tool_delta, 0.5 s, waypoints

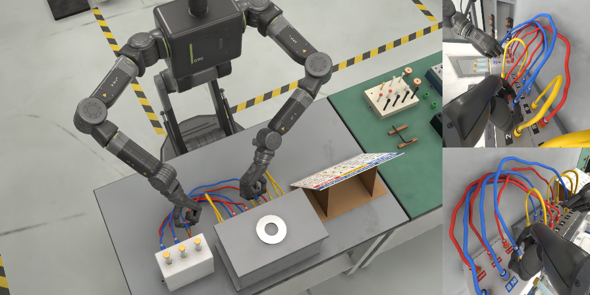R -129 1615 581, -3 61 -79, 79 50 36, 4, tips 19 33 106, 19 59 108, 7 46 62, -10 43 56, -22 42 51. L 114 1616 692, 30 71 -64, 91 0 42, 4, tips 17 -33 106, 18 -59 108, 7 -45 62, -10 -43 56, -22 -42 51. Base. Camera 1745, -1 87 49, 100 1 0

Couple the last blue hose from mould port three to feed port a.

R493501509497505496496t500506498i501493496m500500500r500500500l501499500 L494499507502504502496t501494497i501507496m500500500r500500500l501500501 B500500500
